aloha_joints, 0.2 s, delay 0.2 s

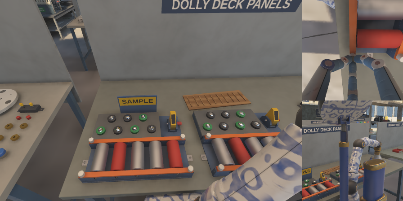R joints 58 27 -23 79 10 77 -51, 204 -477 937, 0 1 -100, 87 -50 -1, 5, tips 0 -10 147, 11 6 147, -9 5 147. Torso joints 388. Base. Camera 23 147 1418, 73 -3 -69, -5 -100 0
[1.010, 0.473, -0.393, 1.380, 0.182, 1.337, -0.890, 0.04, 0.000, -0.010, 0.147, 0.011, 0.006, 0.147, -0.009, 0.005, 0.147, 0.388, 0.000, 0.000, 0.000]

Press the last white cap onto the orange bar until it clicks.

[1.010, 0.485, -0.390, 1.409, 0.186, 1.298, -0.894, 0.00, 0.000, -0.005, 0.147, 0.005, 0.003, 0.147, -0.006, 0.003, 0.147, 0.388, 0.000, 0.000, 0.000]
